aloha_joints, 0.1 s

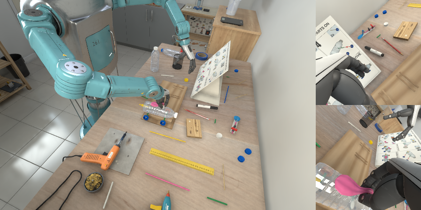R joints 86 34 -107 85 101 -30 -38, 528 -96 866, 13 0 -99, 24 97 3, 3, tips 15 38 124, 24 53 125, 5 58 125. L joints 106 41 -121 91 85 -42 48, 552 204 935, -24 -11 -96, -96 16 22, 94, tips 16 7 124, 21 -101 126, 4 -101 126. Torso joints 327. Base. Camera 666 -668 1471, -19 67 -72, 94 34 7
[1.855, 0.718, -2.109, 1.581, 1.488, -0.741, 0.832, 0.97, 0.016, 0.007, 0.124, 0.021, -0.101, 0.126, 0.004, -0.101, 0.126, 1.498, 0.600, -1.859, 1.481, 1.764, -0.523, -0.667, 0.03, 0.015, 0.038, 0.124, 0.024, 0.053, 0.125, 0.005, 0.058, 0.125, 0.327, 0.000, 0.000, 0.000]

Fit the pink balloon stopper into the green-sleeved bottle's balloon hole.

[1.852, 0.714, -2.108, 1.573, 1.494, -0.741, 0.825, 0.98, 0.016, 0.008, 0.125, 0.021, -0.101, 0.125, 0.004, -0.101, 0.125, 1.473, 0.590, -1.855, 1.454, 1.770, -0.519, -0.691, 0.00, 0.018, 0.062, 0.114, 0.022, 0.043, 0.121, 0.005, 0.045, 0.119, 0.327, 0.000, 0.000, 0.000]
